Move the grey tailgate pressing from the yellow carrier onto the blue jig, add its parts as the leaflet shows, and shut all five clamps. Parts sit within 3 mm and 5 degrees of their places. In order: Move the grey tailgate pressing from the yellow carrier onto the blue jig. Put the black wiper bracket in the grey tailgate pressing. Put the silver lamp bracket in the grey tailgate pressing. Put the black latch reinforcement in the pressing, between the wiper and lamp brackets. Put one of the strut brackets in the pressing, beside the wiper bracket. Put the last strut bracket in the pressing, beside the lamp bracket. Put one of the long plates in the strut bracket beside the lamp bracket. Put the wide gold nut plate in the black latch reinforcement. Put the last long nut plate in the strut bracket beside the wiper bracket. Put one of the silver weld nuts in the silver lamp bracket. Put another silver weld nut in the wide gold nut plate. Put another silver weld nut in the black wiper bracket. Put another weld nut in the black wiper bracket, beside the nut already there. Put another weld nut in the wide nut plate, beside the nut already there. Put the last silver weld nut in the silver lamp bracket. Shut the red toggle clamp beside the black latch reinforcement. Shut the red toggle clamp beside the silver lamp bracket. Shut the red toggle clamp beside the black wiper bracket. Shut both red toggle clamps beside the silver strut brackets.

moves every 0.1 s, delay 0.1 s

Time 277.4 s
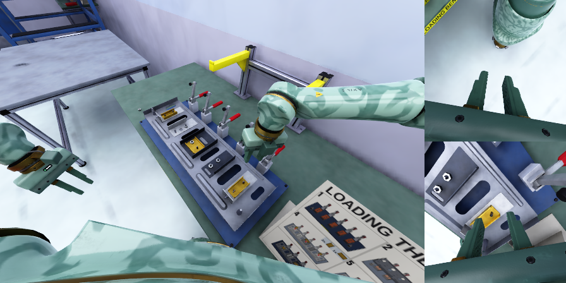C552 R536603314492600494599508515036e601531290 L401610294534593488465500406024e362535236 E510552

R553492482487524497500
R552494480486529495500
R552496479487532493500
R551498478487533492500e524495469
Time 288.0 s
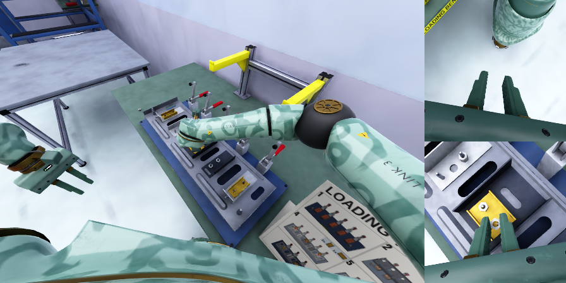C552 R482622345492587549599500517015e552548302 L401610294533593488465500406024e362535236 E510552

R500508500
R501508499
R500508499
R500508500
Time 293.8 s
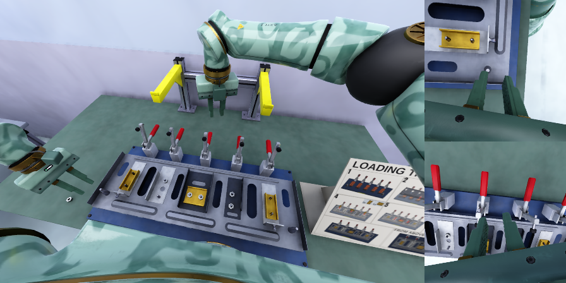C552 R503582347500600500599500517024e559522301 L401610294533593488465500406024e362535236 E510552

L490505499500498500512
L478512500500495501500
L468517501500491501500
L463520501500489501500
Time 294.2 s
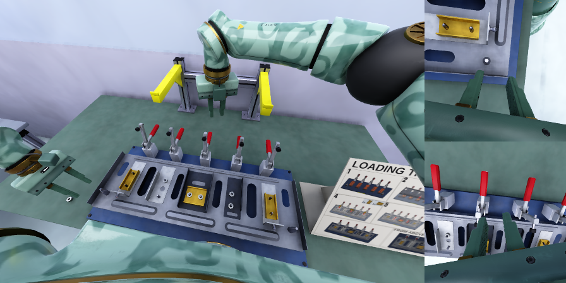C552 R503582347500600500599500517024e559522301 L394614294533594490470500404036e362535235 E510552

L460521501500487501500e500504496
L460521501501486501500e500506498
L460521501501485501500e500507501
L460522501500485501500e500509502
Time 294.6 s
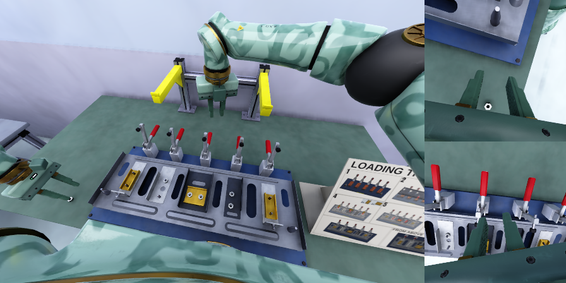C552 R503583347500600500599500517024e559522301 L377624295535594497490500400036e362537234 E510552

L460521502500487501500
L461520501500488501500
L467517500501491501500
L475512501501494501500
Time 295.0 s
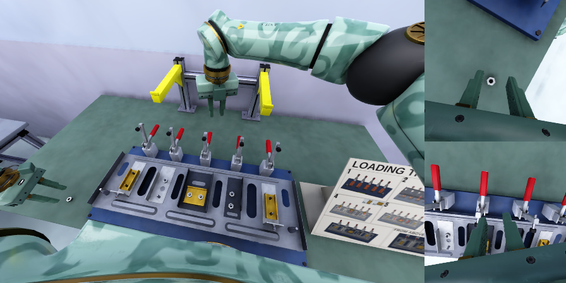C552 R503582347500600500599500517024e559522301 L359633295534594503510499401036e362540238 E510552

L487506501
hold
hold
hold
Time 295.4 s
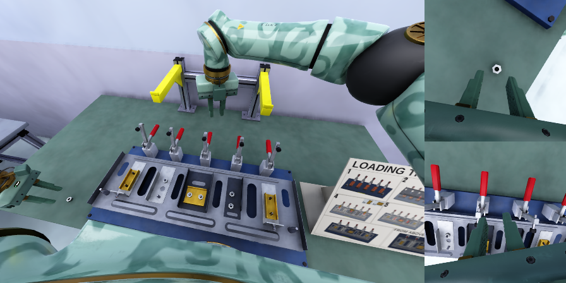C552 R503582347500600500599500517024e559522301 L355636295534594505514500401036e362541241 E510552

L502503498500488500500e501502489
L504506497500477500500
L504507496500473500500
L504508497500475500500e503503482
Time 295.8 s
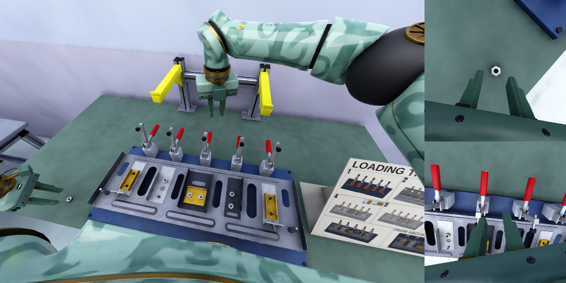C552 R503582347500600500599500517024e559522301 L356637294532594512535500406036e362542237 E510552

L505514499500485500500e501507493
Re500500500 L506519503e500509506
L505517504
L503511502
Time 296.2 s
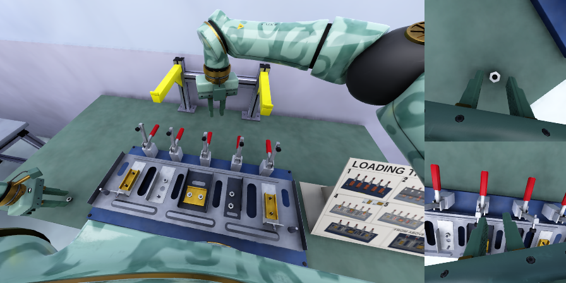C552 R503582346500600500599500517024e559522301 L358644295529594517552500415036e363544235 E510552

L502505500
hold
hold
hold
L500499500500500500464
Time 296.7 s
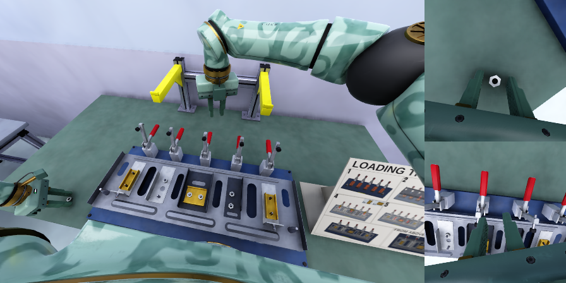C552 R503582346500600500599500517024e559522301 L359646295529594518552500415036e362545237 E510552

hold
hold
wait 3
L499497499
L498493498
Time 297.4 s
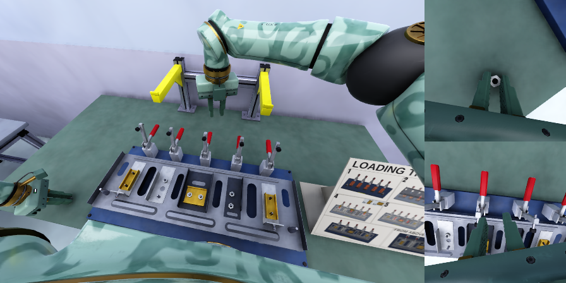C552 R503582346500600500599500517024e559522301 L359646295529594517552500415015e362545236 E510552

L497488497
L498482496500501500500
L507472496500508500500
L517464496500516500500
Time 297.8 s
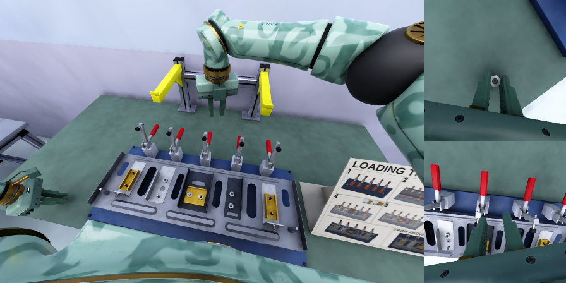C552 R503582346500600500599500517024e559522301 L358641294529594518552500414015e363543233 E510552

L529462496499523499500
L538463498499527499500e501486495
L544466498500530499500e501489498
L547470498500533499500e499489507
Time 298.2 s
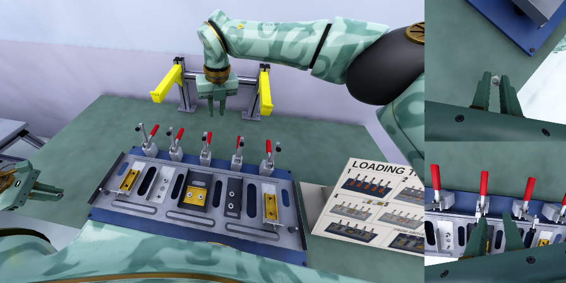C552 R503582347500600500599500517024e559522301 L369625293532594508522500403015e363536229 E510552

L549473498499536499500e498492513
L550475499499537499500
L551479499499538499500
L551483499499538499500
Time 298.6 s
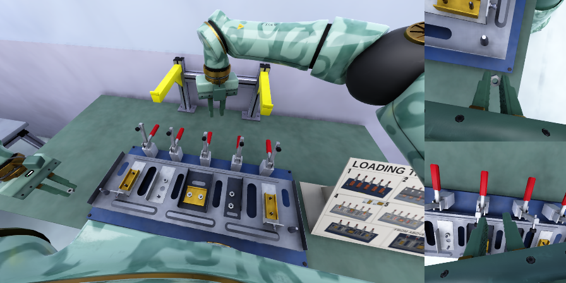C552 R503582346500600500599500517024e559522301 L389612292532594490470500404015e363531233 E510552

L552487498499538499500
L553491499500538499500
L553496499500537499500
L552501499499536499500
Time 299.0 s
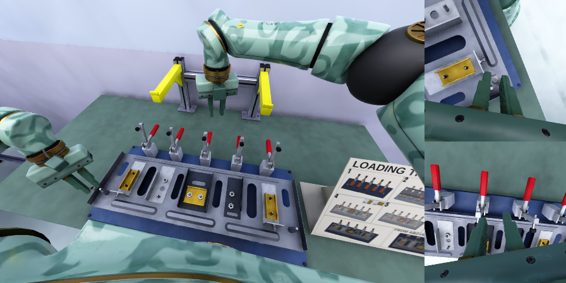C552 R503582346500600500599500517024e559522301 L412607292521594474422499437015e362533250 E510552

L551507500499534499500
L550511501500532499500e526525567
L549516500500529500500
L546520501501526500500
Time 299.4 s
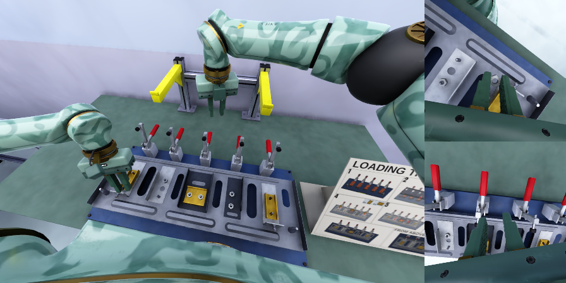C552 R503582346500600500599500517024e559522301 L434610292505594465401499485015e369545279 E510552

L538520500500520499500
L527516500500513499500
L514509500501507499500
hold
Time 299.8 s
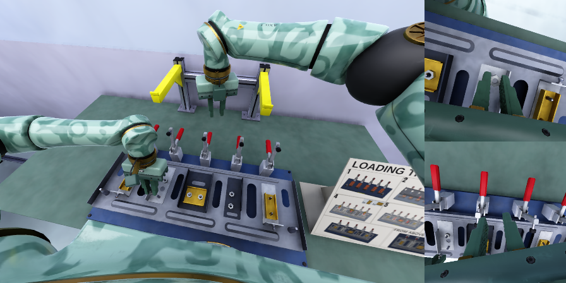C552 R503582347500600500599500517024e559522301 L451618293493594465401499516015e385554299 E510552

hold
hold
hold
hold
hold
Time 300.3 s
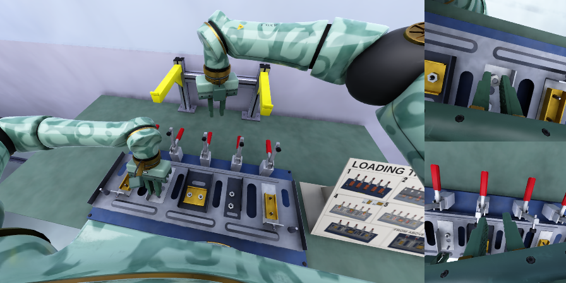C552 R503582347500600500599500517024e559522301 L452619293493594466402500518015e386555300 E510552

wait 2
L499504499499500500500
L498508499
L499510499
L500511499
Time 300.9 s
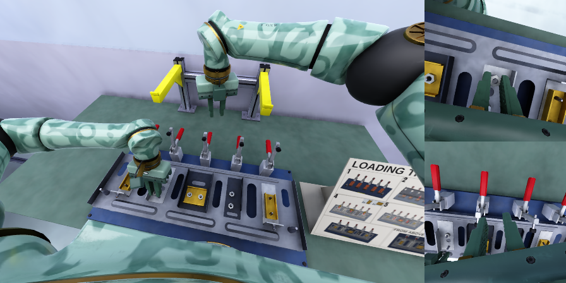C552 R503582347500600500599500517024e559522301 L451621293493594465402500518015e386555299 E510552

L500510499
L500508499
L500508500
L500509500
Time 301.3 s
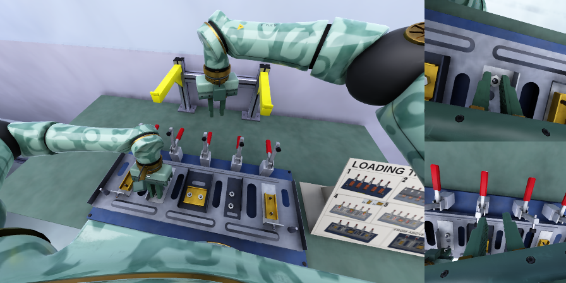C552 R503582347500600500599500517024e559522301 L451626292494593465402500518015e386557299 E510552

L500509500
L500507500
L500505500
L500503500
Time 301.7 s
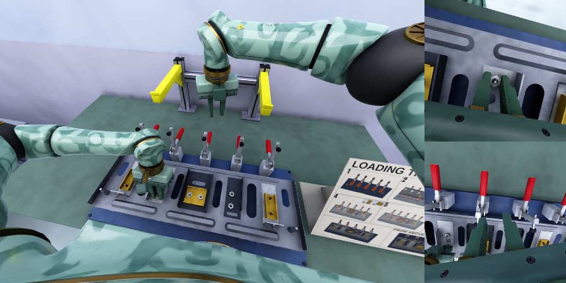C552 R503582347500600500599500517024e559522301 L451629292493594465402500518015e387559299 E510552

hold
hold
R512494495 L500502500500501500510
R525488489 L500501501500501500509
R536483483 L501497502500500500500
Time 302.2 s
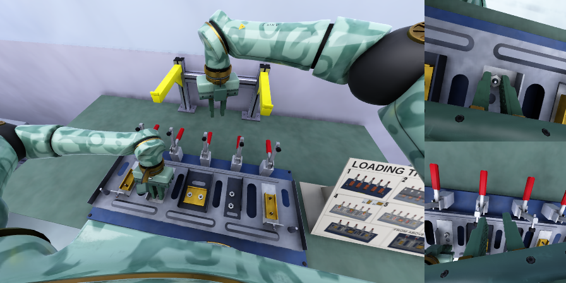C552 R505582346500600500599500517024e562521301 L451629292493593465402500519017e387559299 E510552

R542479480 L501489503
R545477478 L501480506
R546477477 L502474510
R547477478 L506470515502500500500
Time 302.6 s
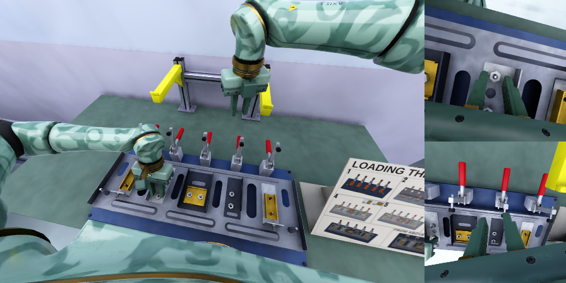C552 R522573338499600501599500517024e581515296 L451625294493593465402500519024e387557300 E510552

R547477478 L509467521504500501522
R546478478 L512466527505501502500
R545478478 L516466531505501502500
R538482482498500500500 L518467533506500502500
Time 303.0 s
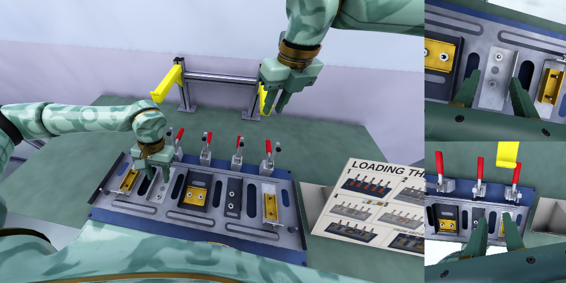C552 R542564328499600502599500517024e600509285 L455611304492595470402498519046e390550305 E510552

R528486487 L519469534506500502500
R515492492 L520471534506501502500
L521473535507501502500
L523477537507500502500
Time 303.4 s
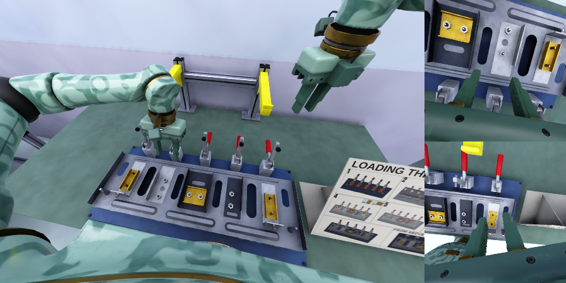C552 R555558322499600501599501517024e609506276 L463597319489597479402493519046e400541313 E510552

L526481538507500502500
L529487538507501502500
L530495537507501502500
L531507536507500502500
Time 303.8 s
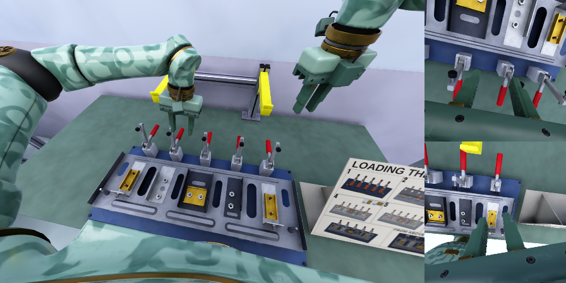C552 R555558322499600500599501517024e609506275 L475589336486598488403488519046e415533320 E510552

L530518533507500502500e539510509
L527529528506501502500e535519506
L525536524505501501500
L522540520505500501500
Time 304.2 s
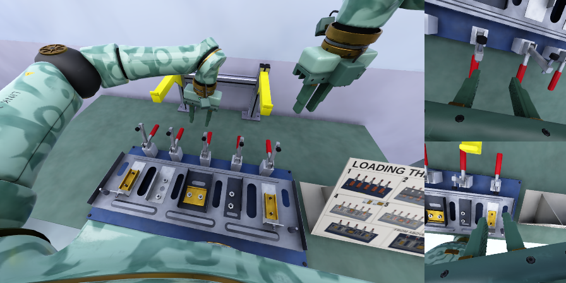C552 R555557322499600500599501517024e609506275 L488595350482598497403483518046e432535324 E510552

L518542516505500501500
L514537512504501501500
L509529507
L504516503502500500500
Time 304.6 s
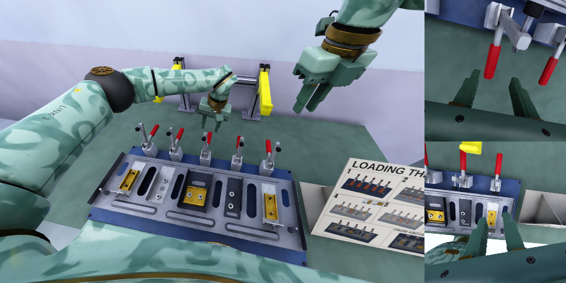C552 R555558322499600500599501517024e609506275 L496612358479598502404479518046e445545323 E510552

L501506501
hold
L500500499
L499501499
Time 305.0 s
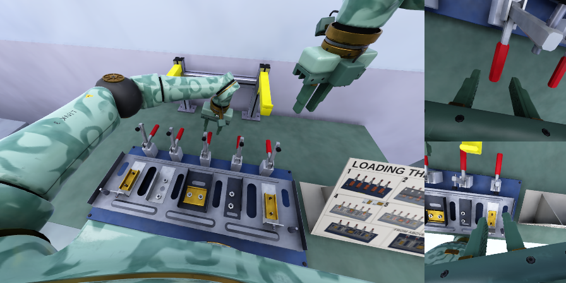C552 R555557322499600500599501517024e609506275 L497616359479598503404479517046e447547323 E510552

L498510500
L496519500
L495521500
L496518500
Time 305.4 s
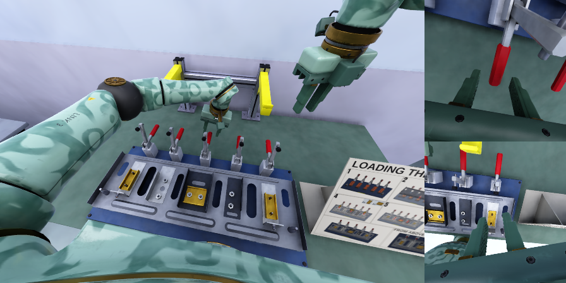C552 R555558322499600500599501517024e609506275 L496620359479598503404479518046e447550323 E510552

L497512500
L499505500
L499502500
hold
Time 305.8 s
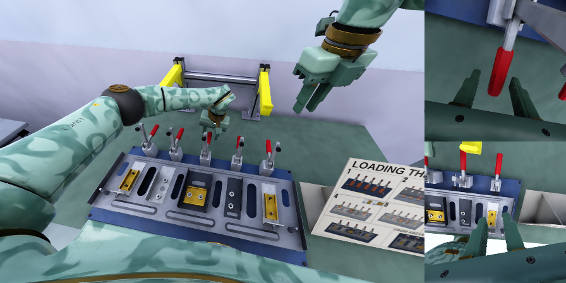C552 R555557322499600500599501517024e609506275 L495626359479598503404479517046e447553322 E510552

hold
L500499499500500500460
L500499499500500500460
L500499500500500500460
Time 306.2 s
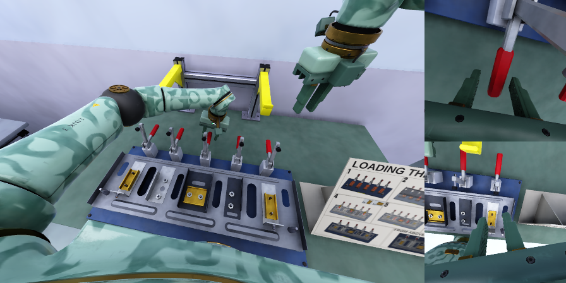C552 R555558322499600500599501517024e609506275 L495626359479598503404479518031e447553322 E510552

L502500499500500499478
L501499500
L501496499502498500500
L501490499503497500500
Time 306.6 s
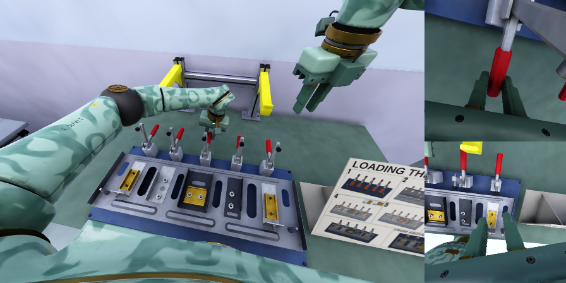C552 R555558322499600500599501517024e609506275 L495626359480598504404480518022e445553322 E510552

L501482497503495500500e494494501
L500475495503493500500
L499471489504492499500
L498468484505491499500
